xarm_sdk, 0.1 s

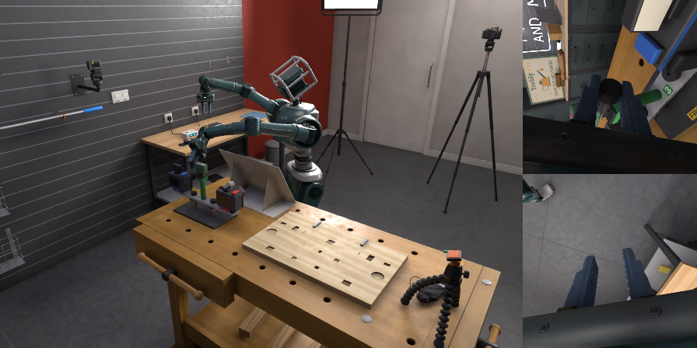R 490 -444 338, 0 0 -100, 94 -35 0, 30. L 666 205 251, 48 74 -48, -41 -30 -86, 22. Base. Camera 795 2021 969, -24 -88 -40, -96 27 -1
right.set_servo_cartesian([490.4, -443.5, 337.9, -179.9, 0.2, 69.3])
right.set_gripper_position(230)
left.set_servo_cartesian([665.5, 205.4, 250.5, -119.2, 9.0, -37.9])
left.set_gripper_position(173)
base.move(0.0, 0.0, 0.0)

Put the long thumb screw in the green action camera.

right.set_servo_cartesian([490.2, -443.4, 337.9, -179.9, 0.2, 69.3])
left.set_servo_cartesian([673.5, 204.5, 239.5, -118.9, 8.6, -37.4])
left.set_gripper_position(0)
base.move(-0.1, 0.0, 0.0)
